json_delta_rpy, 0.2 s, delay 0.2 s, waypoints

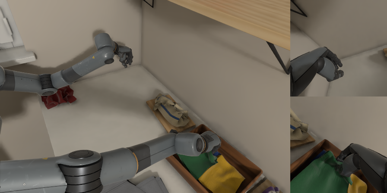R 848 -182 54, 26 6 -96, 94 22 27, 0, tips 17 41 122, 24 56 124, 6 58 125, -13 52 121. L 690 369 184, 17 11 -98, -81 -55 -21, 11, tips 17 -33 124, 25 -60 125, 6 -60 124, -14 -61 121. Camera 405 -538 740, 31 70 -64, 92 -38 3

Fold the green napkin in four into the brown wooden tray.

{"right": {"position": {"x": 9.3, "y": 1.8, "z": 0.5}, "rotation": {"roll": 1.0, "pitch": -3.5, "yaw": -0.4}, "grip": 0.15, "thumb": {"thumb_x": 0.1, "thumb_y": -11.7, "thumb_z": 2.0}, "index": {"index_x": 0.5, "index_y": 7.4, "index_z": 0.7}, "middle": {"middle_x": 0.0, "middle_y": 5.8, "middle_z": -0.1}, "ring": {"ring_x": -1.2, "ring_y": 9.2, "ring_z": -0.6}}, "left": {"position": {"x": -0.3, "y": -0.2, "z": 0.2}, "grip": 0.12, "thumb": {"thumb_x": -0.1, "thumb_y": -0.5, "thumb_z": 0.1}, "index": {"index_x": 0.1, "index_y": 0.8, "index_z": -0.2}, "middle": {"middle_x": 0.0, "middle_y": 0.1, "middle_z": 0.0}, "ring": {"ring_x": -0.2, "ring_y": -1.2, "ring_z": 0.0}}}
